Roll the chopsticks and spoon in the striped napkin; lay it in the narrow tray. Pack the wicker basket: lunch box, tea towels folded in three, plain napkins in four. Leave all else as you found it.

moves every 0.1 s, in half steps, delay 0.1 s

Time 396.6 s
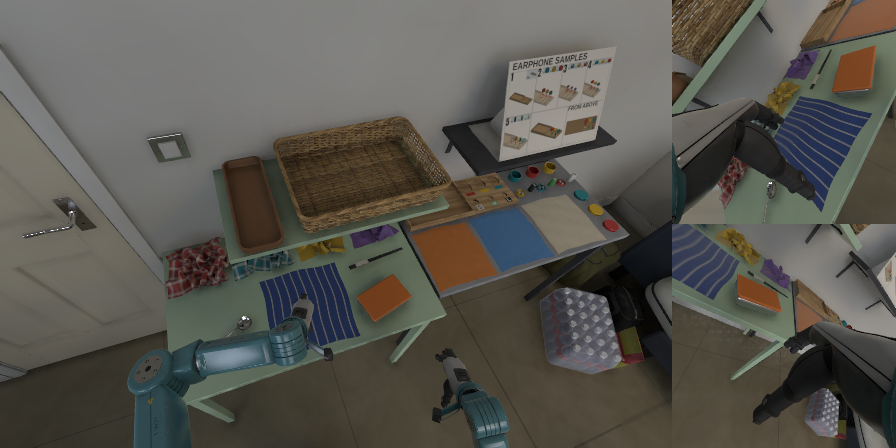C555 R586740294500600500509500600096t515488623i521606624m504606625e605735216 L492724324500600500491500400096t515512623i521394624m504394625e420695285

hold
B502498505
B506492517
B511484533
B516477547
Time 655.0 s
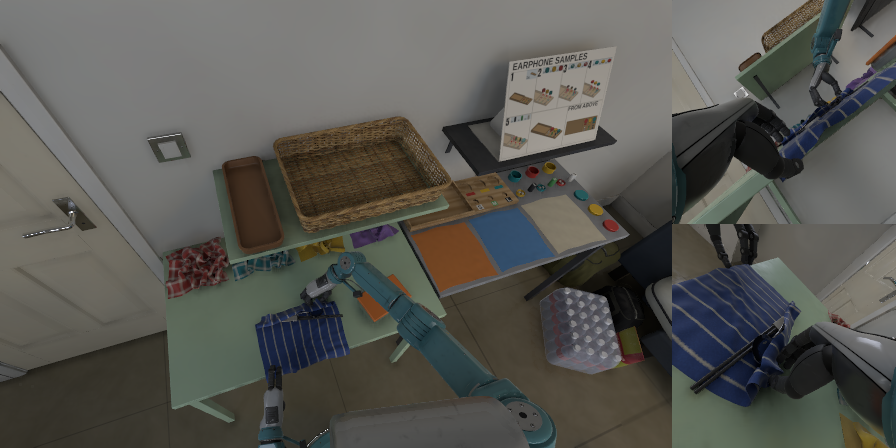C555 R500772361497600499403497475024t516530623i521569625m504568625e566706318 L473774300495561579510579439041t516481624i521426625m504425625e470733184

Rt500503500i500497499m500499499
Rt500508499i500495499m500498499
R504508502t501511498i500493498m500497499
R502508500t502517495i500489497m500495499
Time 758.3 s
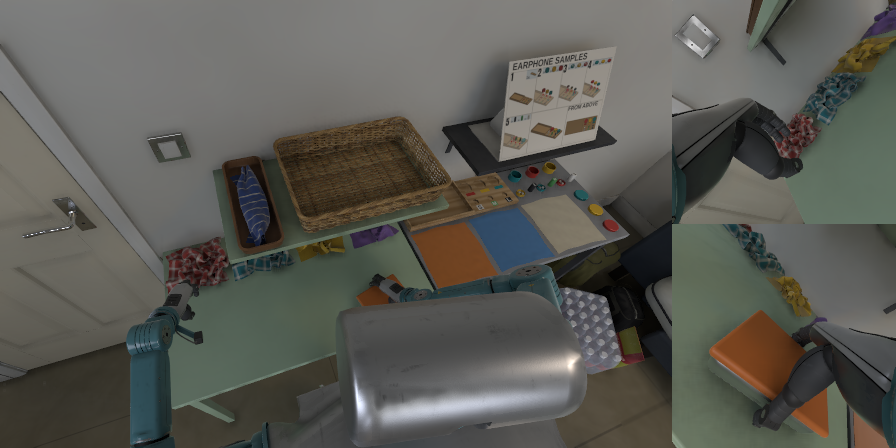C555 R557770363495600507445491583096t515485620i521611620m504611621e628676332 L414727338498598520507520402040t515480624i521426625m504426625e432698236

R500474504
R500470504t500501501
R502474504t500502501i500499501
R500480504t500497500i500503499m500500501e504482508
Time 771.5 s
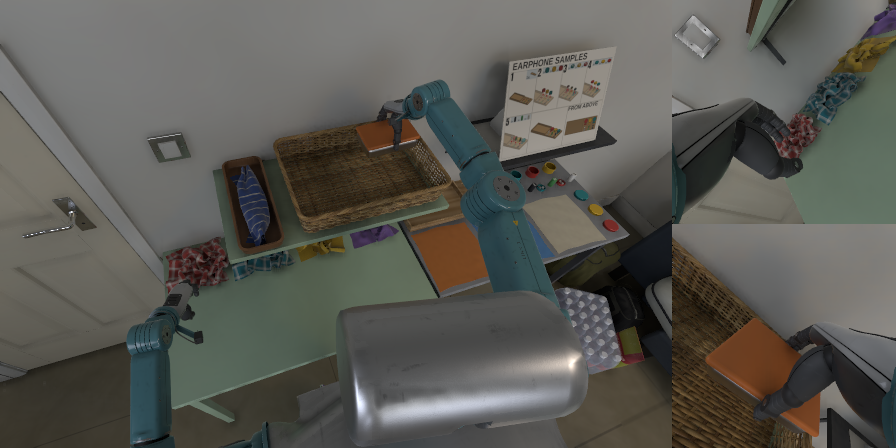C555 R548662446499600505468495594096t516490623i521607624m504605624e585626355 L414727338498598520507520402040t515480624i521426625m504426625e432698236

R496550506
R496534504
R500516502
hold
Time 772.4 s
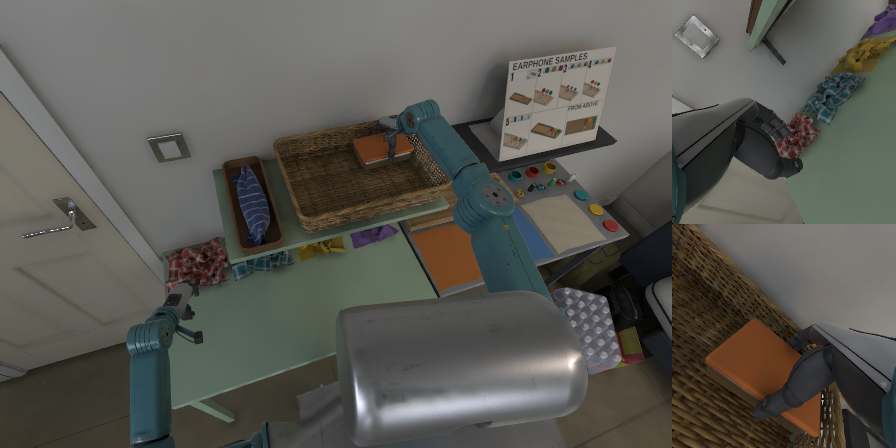C555 R548674447499600505468495594096t516490623i521607624m504605624e584633356 L414727338498598520507520402040t515480624i521426625m504426625e432698236

R500494498
hold
hold
hold
R500502500
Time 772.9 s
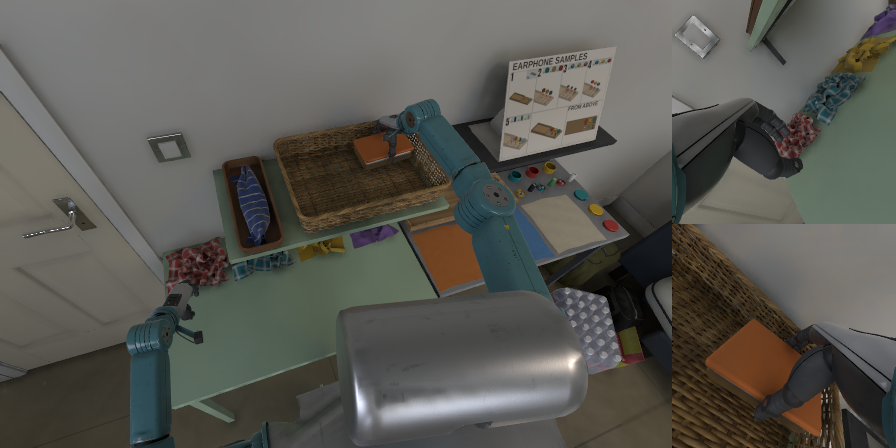C555 R548673447499600505468495594096t515490623i522606624m505605624e584633356 L414727338498598520507520402040t515480624i521426625m504426625e432698236

R500506500
R500510500
R502510500
R504512500t502532503i498471505
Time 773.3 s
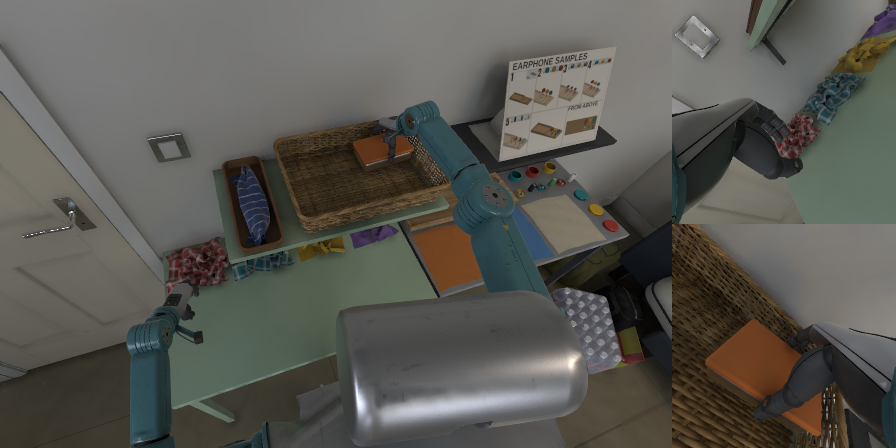C555 R548675447498600505468495594096t515490623i522606624m505605624e584633356 L414727338498598520507520402040t515480624i521426625m504426625e432698236

R502512498
R500510498
R500506500
R500504500
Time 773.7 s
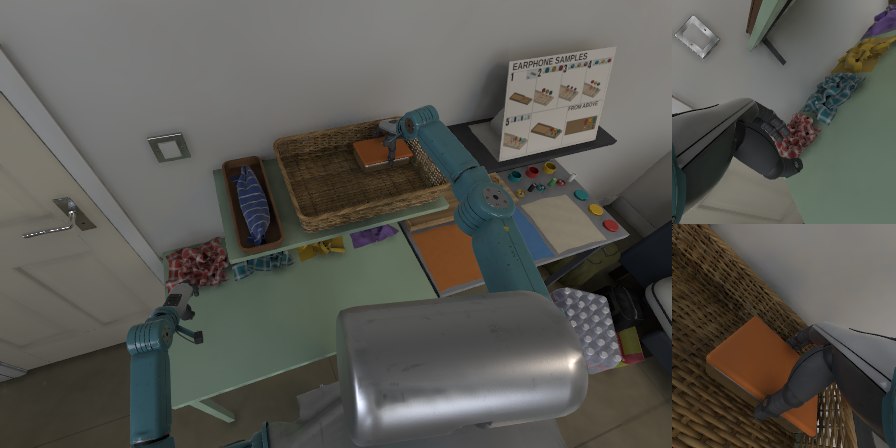C555 R548678448498600505468495594096t515490623i521607624m505605624e585635356 L414727338498598520507520402040t515480624i521426625m504426625e432698236

hold
hold
R502500498
R502498498t503532503
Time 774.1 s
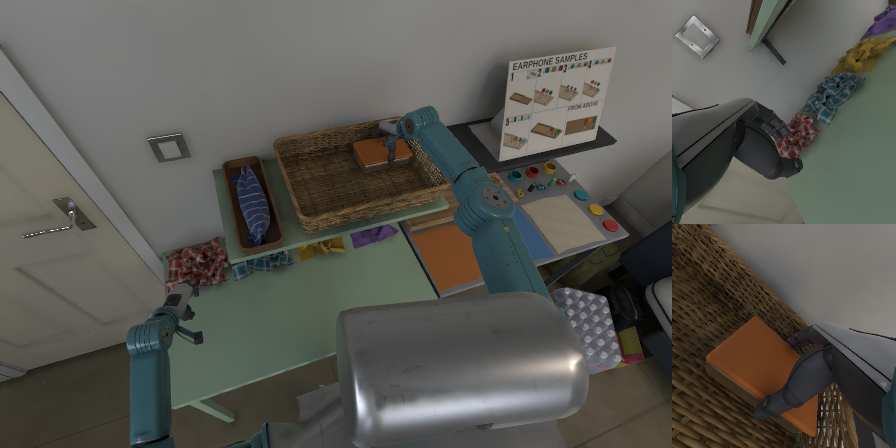C555 R548678448498600506468494594096t515490623i521607624m505605624e585635356 L414727338498598520507521402040t515480624i521426625m504426625e432698236

hold
hold
R500498498
R500500498t501523504i499478505m499495501
Rt500508502i500493502m500498500
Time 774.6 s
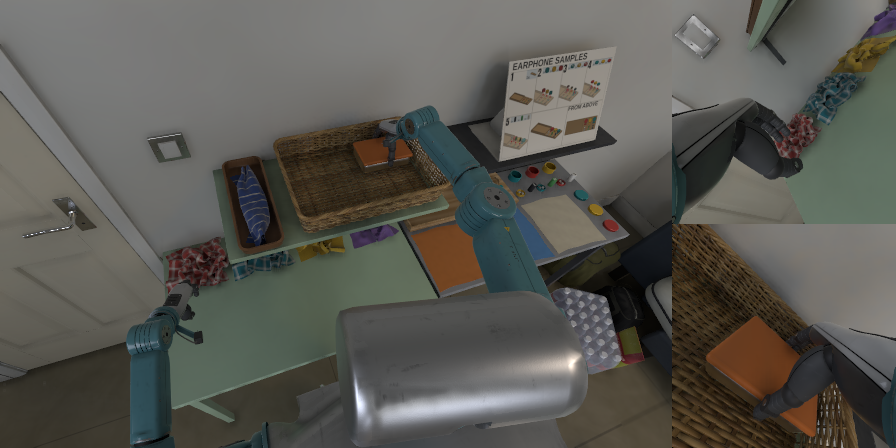C555 R548678447498600505467494594096t516490623i521607624m505605624e586635356 L414727338498598520507520402040t515480624i521426625m504426625e432698236

Rt500499500i500501500m500501500
R502500498i500501499m500501500
Rt500499500i500501499m500502500
Rt500499500i500501499m500502500
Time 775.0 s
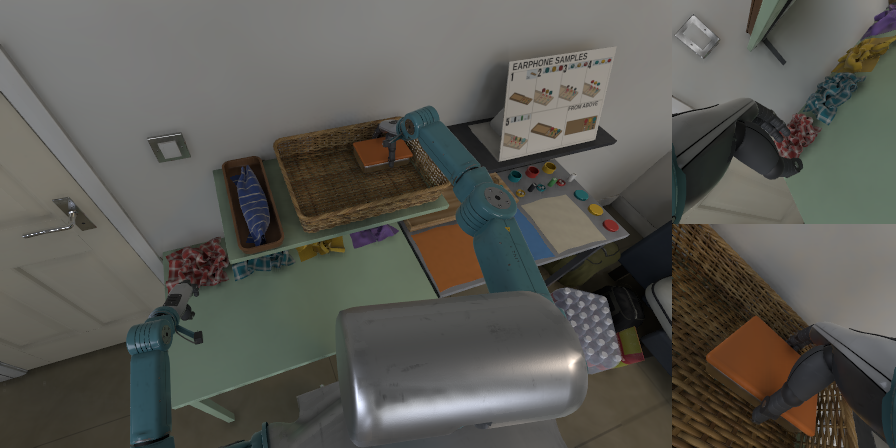C555 R548678447498600505468494594096t516488623i521609623m505607624e586635356 L414727338498598520507520402040t515480624i521426625m504426625e432698236

Rt500498499i500503498m500503499
Rt500494497i500506496m500504498
Rt499496498i500504498m500503499
Rt499498499i500501500
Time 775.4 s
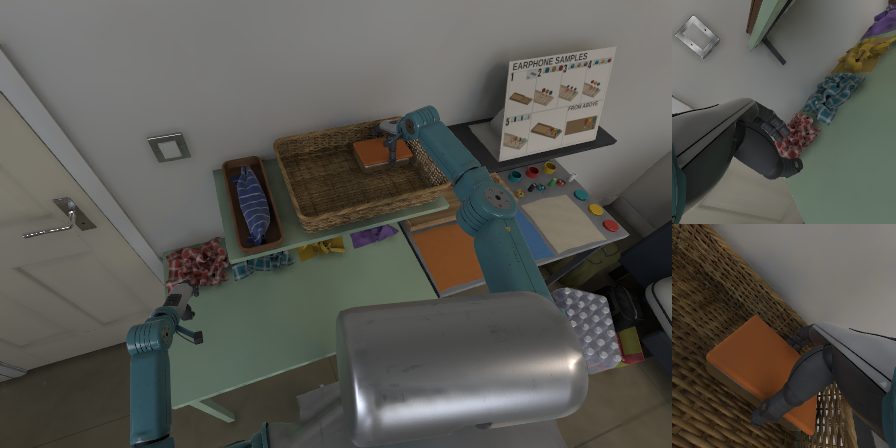C555 R548678447498600505468495594096t516484621i521613620m505610623e586635356 L414727338498598520507520402040t515480624i521426625m504426625e432698236

Ri500498502
Rt500501500i500496502m499499500
Ri500496502
hold
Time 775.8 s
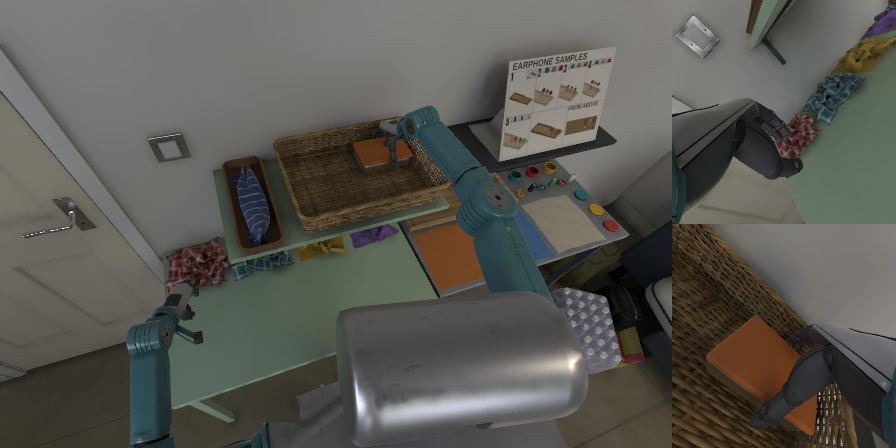C555 R548678447498600505468495594096t515483621i521611621m504611623e586635356 L414727338498598520507520402040t515480624i521426625m504426625e432698236

hold
hold
hold
R500502500
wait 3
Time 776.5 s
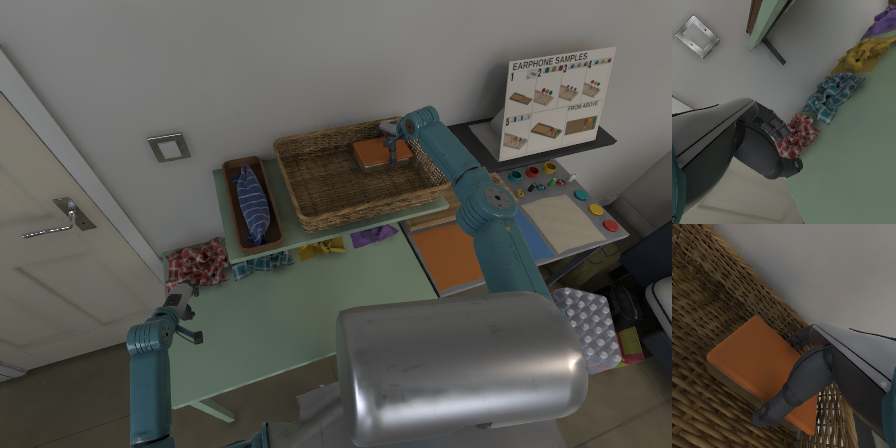C555 R548678447498600505468495594096t515484621i521610622m504611623e586635356 L414727338498598520507520402040t515480624i521426625m504426625e432698236

R502494498510500504500e544496503
R502490496520500508500t500501501m500499501
R506490490526500509500t500503501i500497501m500499500
R506488488530500511500t500507502i500494502m500497500
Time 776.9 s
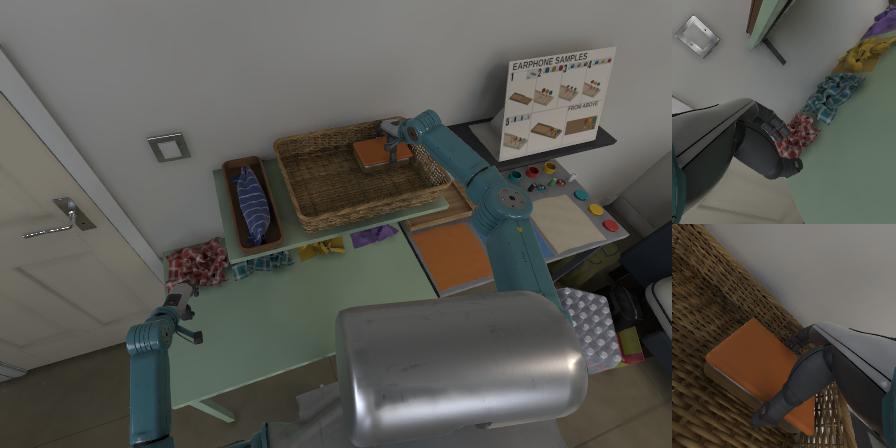C555 R549677447495599515468485593096t515484621i521610622m504610623e595635356 L414727338498598520507521402040t515480624i521426625m504426625e432698236

R504488488532500511500t500501500i500499500m500499500
R502488486532498511500i500501500m500500501
R502490486528498511500t500499500i500501500m500501500
R504492490524500511500t500499500i500501500m500500501
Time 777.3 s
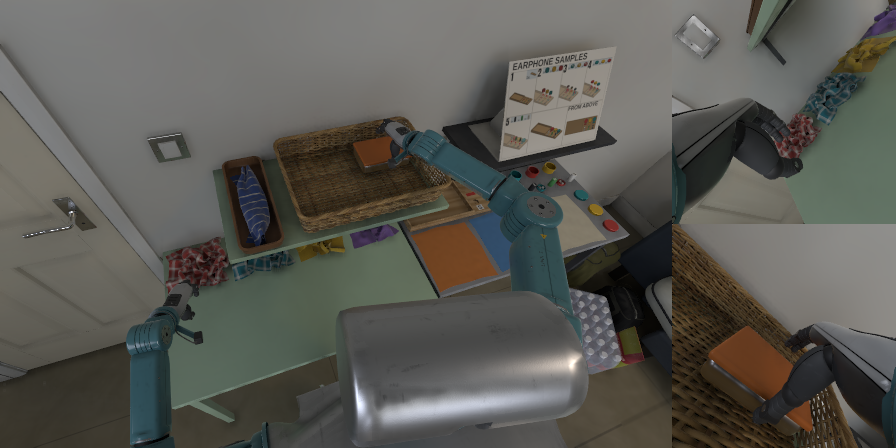C555 R549674445488592537470461587096t515487622i521608623m504609624e611637353 L414727338498598520507521402040t515480624i521426625m504426625e432698236

R502496496516500508500t500502500i500499500m500499500
R500498500510500504500t500499500i500501500e510504496
R498498506
R496498510
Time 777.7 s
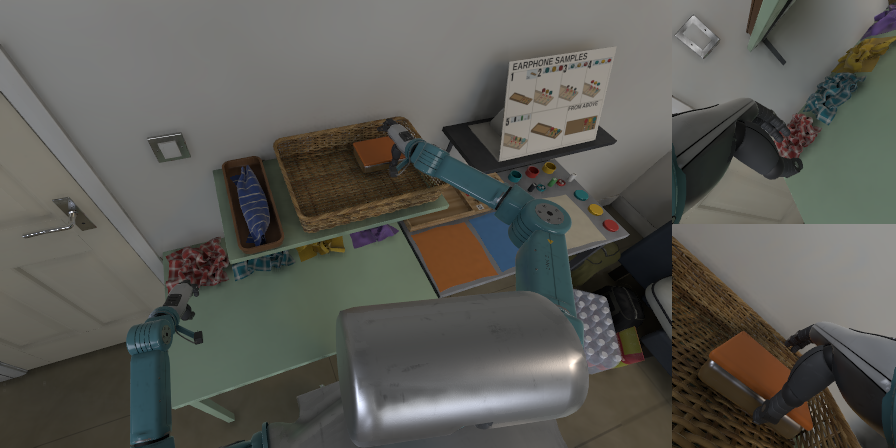C555 R549673445484587547472450582096t515486622i521608623m504608624e616641351 L414727338498598520507520402040t515480624i521426625m504426625e432698236

R494500514
R494500516
R494500516
R494500514
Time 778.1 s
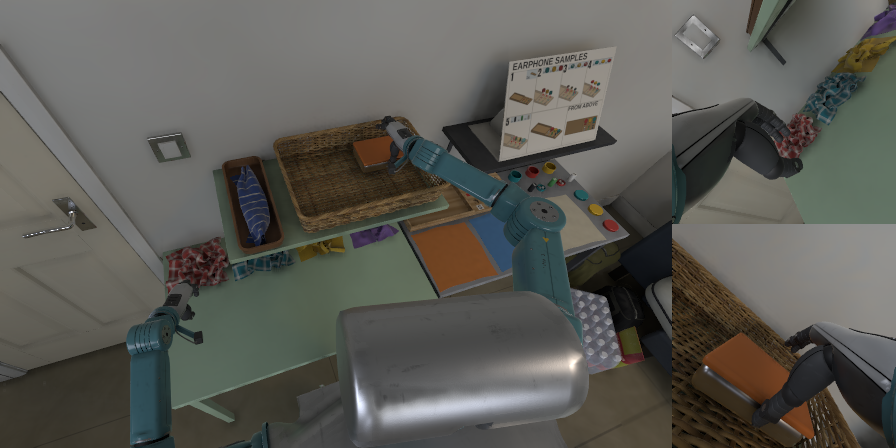C555 R548673447484587547472450582096t515484622i521608623m504608624e614640352 L414727338498598520507520402040t515480624i521426625m504426625e432698236

R496496510
R498490506t501502501
R498476500498500500500
R500462494t500504502i500499501m500500501
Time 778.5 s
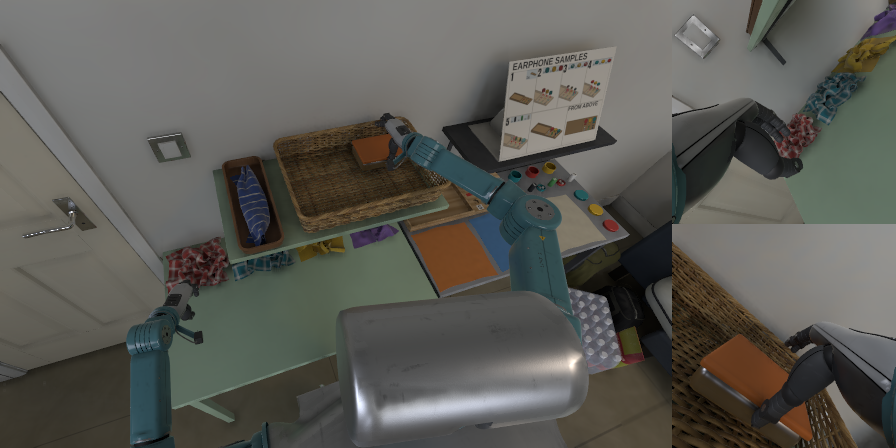C555 R548671449484587547472450582096t515484621i521608623m504608624e611640352 L414727338498598520507520402040t515480624i521426625m504426625e432698236

R500454486496500498500
R502450482492500496500t500503501i500497501m500499501
R501452478488500496500t500504501i500498501m500499500
R503458470484500494500t500508502i500495501m500497500
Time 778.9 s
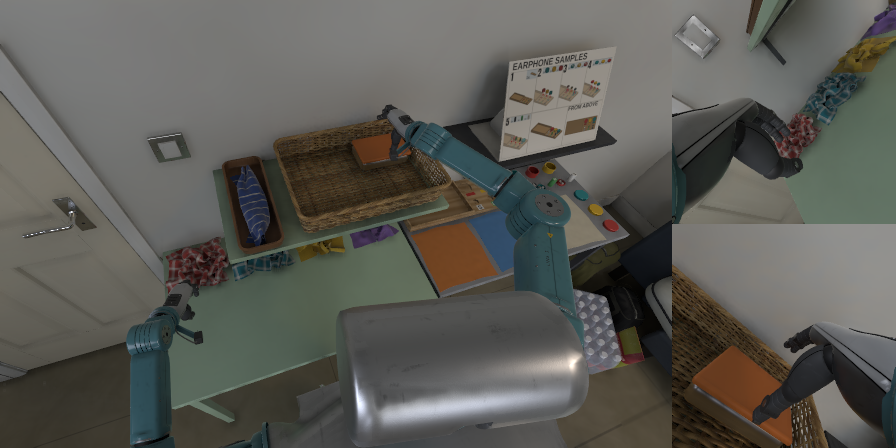C555 R548661446485589543471454584096t515488623i521604625m504608625e612634352 L414727338498598520507520402040t515480624i521426625m504426625e432698236

R503462464480500492500t500503501i500498501m500495501e506460494
R503466462478500493500t500502500i500497500
R503474466480500492500t499501500i500498500m500494500
R501480472484498494500t500505501i500498501m500499500
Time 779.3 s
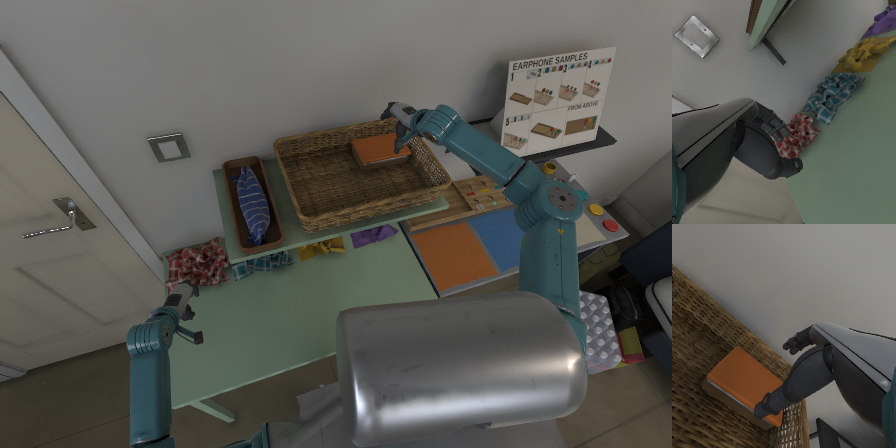C555 R549654438490595530469468590093t516493624i521600626m504603626e613627351 L414727338498598520507520402040t515480624i521426625m504426625e432698236

R500490484t500501500i500499500m500499500
R500496494496500498500m500499500
Ri500499500
Ri500505498
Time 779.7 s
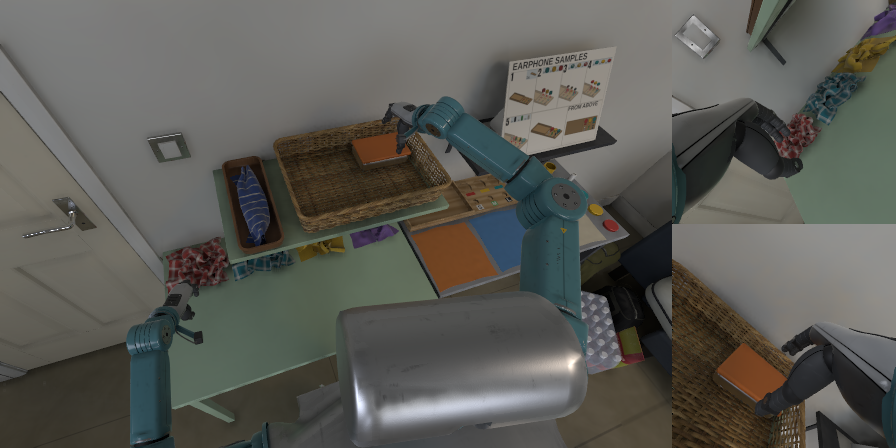C555 R549652435492597524468474591088t516495624i521595627m504601625e613624351 L414727338498598520507520402040t515480624i521426625m504426625e432698236

Rm500499500
Rt500499500
Rt500497500i501506498m500502500
Rt500495499i501508498m500504500
Rt500495499i500509498m500506500
Ri500507498m500505500
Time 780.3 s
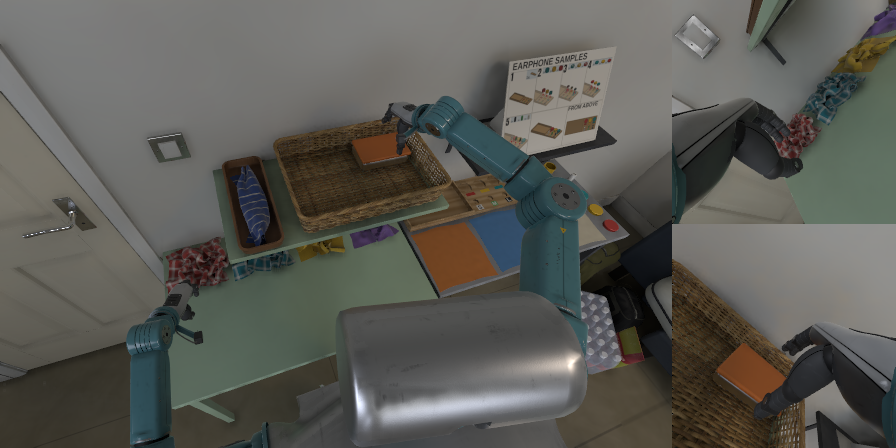C555 R549652435492597524468474591094t515491624i521599626m504602625e613624351 L414727338498598520507520402040t515480624i521426625m504426625e432698236

hold
hold
hold
R500498480t500502501i500497501m500497500
R499494456498500500500t500503501i500498501m500499500
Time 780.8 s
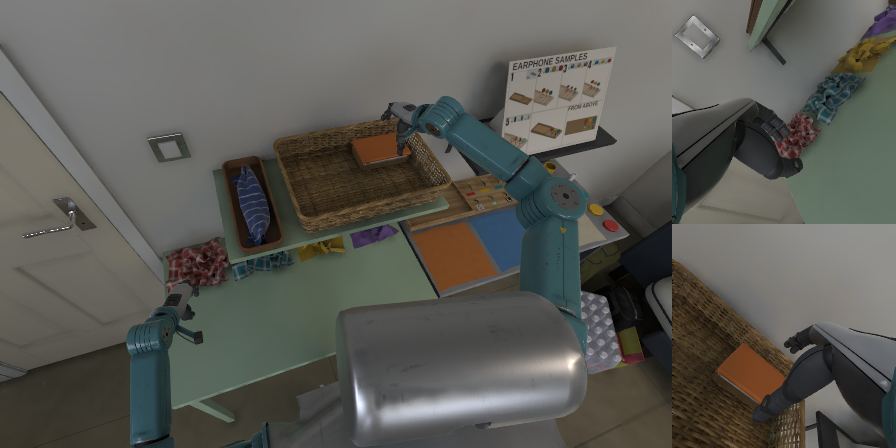C555 R549652435492597524468474591096t515488623i521606624m504606625e613624351 L414727338498598520507520402040t515480624i521426625m504426625e432698236

R496490434t500514504i500491503m500495501
R496488420496500500500t500504501i500494501m500496500
R494488410t500504500i500492500m500491500e540486479
R494490404496500498500t500502499i500495499m500489500
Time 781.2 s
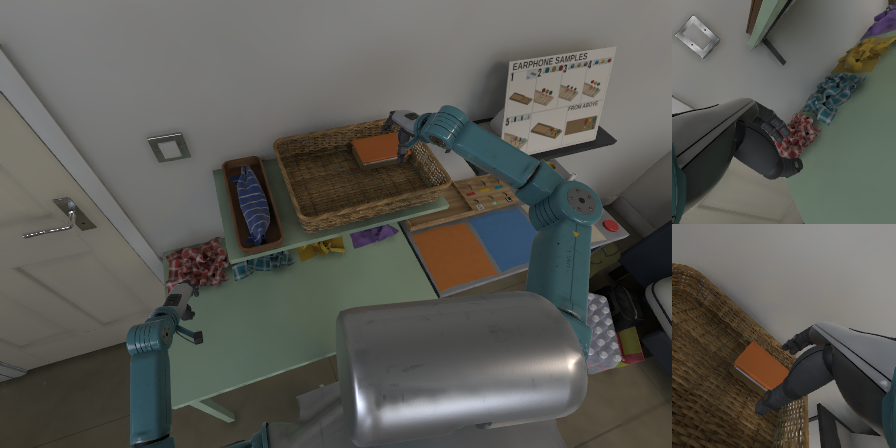C555 R548650422492597523468475592087t516497626i521597627m504602626e620624348 L414727338498598520507520402040t515480624i521426625m504426625e432698236

R492492404494500498500t500508499i500496498m500490500
R490496406492500498500t500510500i500494499m500495500
R488502406492500498500t499504500i500497500m500495500
R488508404492500498500t500504500i500496500m500495500
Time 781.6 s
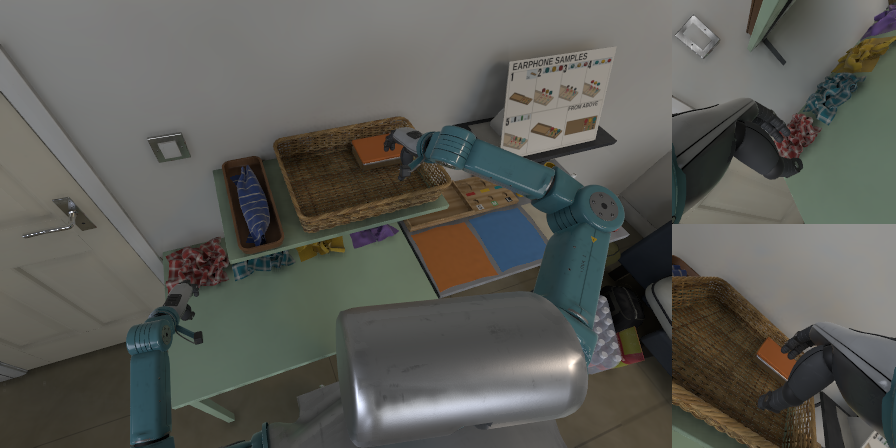C555 R546649402493598521468478592072t516503625i521590626m504591626e626621345 L414727338498598520507520402040t515480624i521426625m504426625e432698236

R486516402492500498500t500503500i500496500m500495500e504486494
R484522400490500496500t500506500m500495500
R482528404490500496500t500503500i500496500m500495500
R478532410490500496500t500505500i500496500m500495500
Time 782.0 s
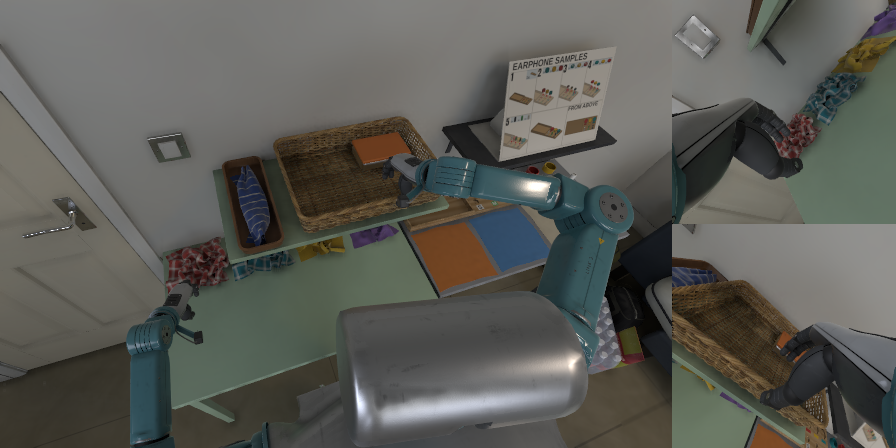C555 R544652381494599516468483593062t515508625i521585626m504585626e627619344 L414727338498598520507520402040t515480624i521426625m504426625e432698236

R472536427i500496500m500495500
R469538445494500498500i500495500m500495500
R463548459494500498500t500504500i500495500m500496500
R457560469i500495500m500496500e447512525
